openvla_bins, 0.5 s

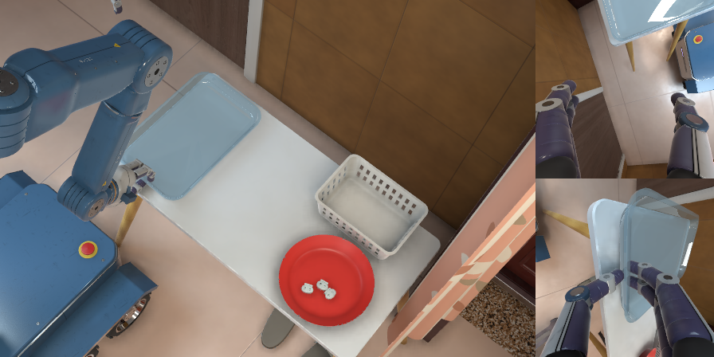R -270 2 1684, 34 -14 93, 48 -82 -30, 1, tips 0 -10 145, 12 9 149, -12 8 147. L -261 -407 1684, 22 54 81, -85 51 -11, 126, tips 0 75 145, 12 -74 147, -12 -74 147. Camera 1541, 7 -45 -89

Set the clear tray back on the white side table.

121 124 88 128 129 127 125 128 105 129 128 152 127 128 153 127 128 128 128 128 128 128 255 128 128 128 128 128 128 128 128 128
